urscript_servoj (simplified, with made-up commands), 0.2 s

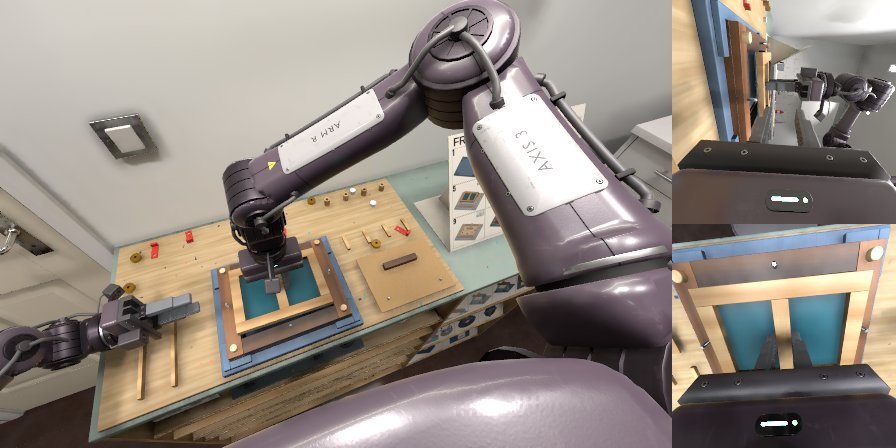R joints 108 8 -124 99 -55 15 0, 428 -5 80, -5 3 -100, 1 100 3, 19. L joints 24 61 -49 87 -44 63 110, 428 166 115, 1 -100 0, 0 0 100, 30. Torso joints 822. Base. Camera 127 -23 637, 58 -22 -78, -35 -94 0
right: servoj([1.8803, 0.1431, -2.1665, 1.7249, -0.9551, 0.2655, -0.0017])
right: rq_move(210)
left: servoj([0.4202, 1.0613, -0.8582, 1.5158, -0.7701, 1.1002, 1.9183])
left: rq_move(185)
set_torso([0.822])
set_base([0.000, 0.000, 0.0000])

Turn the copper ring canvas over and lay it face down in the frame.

right: servoj([1.8703, 0.1383, -2.1784, 1.7125, -0.9425, 0.2687, -0.0110])
right: rq_move(255)
left: servoj([0.4175, 1.0634, -0.8573, 1.5174, -0.7690, 1.1017, 1.9173])
set_base([0.000, 0.000, -0.0003])
